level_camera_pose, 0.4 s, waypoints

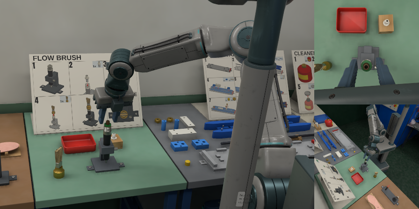R -108 555 1197, -18 92 35, 90 0 44, 34. Base. Camera 730, 3 38 92, 100 -8 0
R473639549482592535590500544034 B500500500

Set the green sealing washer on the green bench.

R473634549482592535590500544034
